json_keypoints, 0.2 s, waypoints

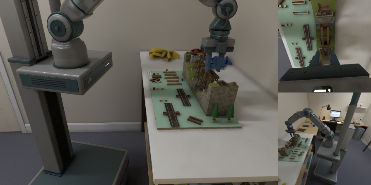R 666 37 157, 0 -1 -100, 95 30 0, 34. Base. Camera 548 -745 440, -21 86 -47, 97 23 0
{"arm": {"points": [665.6, 38.4, 276.7, 639.9, 29.3, 156.8, 691.3, 45.6, 156.6]}, "base": [0.0, 0.0, 0.000]}

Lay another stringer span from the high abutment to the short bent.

{"arm": {"points": [649.3, -2.2, 278.2, 628.6, -20.3, 158.3, 675.0, 7.1, 158.2]}}
